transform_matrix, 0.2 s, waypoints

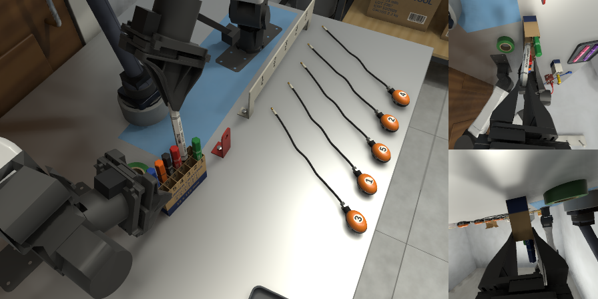R 191 -153 63, 2 93 -38, -100 2 1, 34. L 165 -61 179, 3 -64 -77, 97 -18 19, 13. Camera 451 -304 571, -36 45 -82, 80 60 -2
right matrix: -0.021 -1.000 0.016 0.191 -0.375 0.022 0.927 -0.153 -0.927 0.014 -0.376 0.063; gripper: 0.034
left matrix: 0.258 0.966 0.033 0.165 0.751 -0.179 -0.635 -0.061 -0.608 0.189 -0.771 0.179; gripper: 0.013

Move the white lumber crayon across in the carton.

right matrix: -0.021 -1.000 0.016 0.191 -0.376 0.023 0.926 -0.153 -0.926 0.014 -0.376 0.063; gripper: 0.033
left matrix: 0.196 0.980 -0.042 0.177 0.793 -0.183 -0.581 -0.069 -0.577 0.081 -0.813 0.172; gripper: 0.003
